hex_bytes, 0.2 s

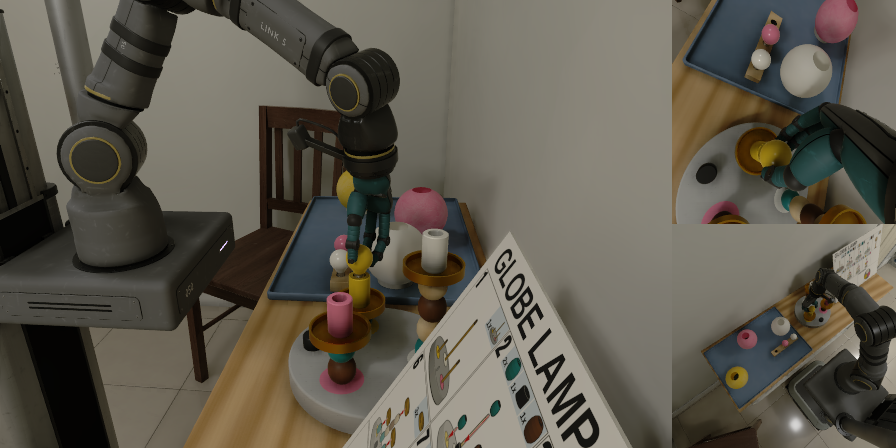R 24 276 573, -23 90 -38, 48 44 76, 25, tips 12 19 104, 17 57 106, 3 56 105. Base. Camera 410, -1 38 93, 100 3 0

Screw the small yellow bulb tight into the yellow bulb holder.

7F07FE8047FCA80CE1DE5800800800800800800800800800800800800
